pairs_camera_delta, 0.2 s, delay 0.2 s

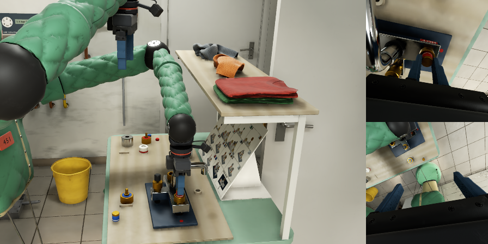R -151 -165 1062, -3 94 34, -3 34 -94, 110. L -10 213 1279, -3 94 35, 15 35 -93, 22. Camera 1593, 3 -94 -35

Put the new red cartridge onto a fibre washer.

R: position x=+0 y=+0 z=+0 rotation rx=-0.1 ry=+0.0 rz=+0.0 | L: position x=+0 y=+11 z=+4 grip=-4
